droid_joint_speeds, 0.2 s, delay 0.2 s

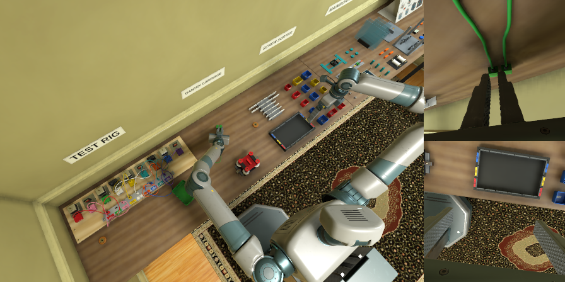R joints -5 124 15 113 124 -84 28, 439 -460 402, 0 0 -100, 0 -100 0, 128. L joints 86 6 -129 71 5 -17 -73, 803 -114 31, 60 -56 -58, 68 73 0, 13. Torso joints 697. Base. Camera 294 326 1353, 32 -23 -92, -58 -81 0

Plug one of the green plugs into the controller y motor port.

[0.00, 0.00, 0.00, 0.00, 0.00, 0.00, 0.00, 0.00, -0.03, 0.01, 0.03, -0.01, -0.04, -0.01, 0.00, 0.90, 0.000, 0.000, 0.000, 0.00]
